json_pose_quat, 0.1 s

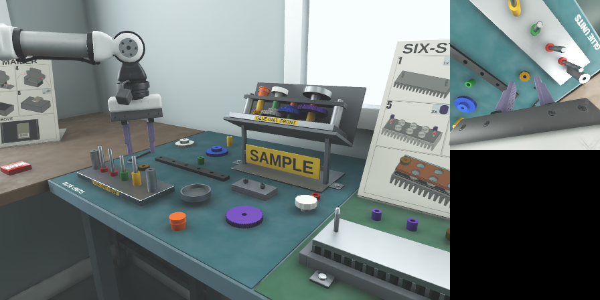R 687 94 52, 0 0 -100, -70 71 0, 39. Base. Camera 165 -443 269, 82 49 -30, 50 -87 -4
{"arm": {"position": [0.687, 0.094, 0.052], "rotation": [0.001, -0.380, 0.925, 0.001], "gripper": 0.039}, "base": [0.000, 0.000, 0.000]}

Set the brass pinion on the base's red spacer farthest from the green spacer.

{"arm": {"position": [0.688, 0.094, 0.033]}}
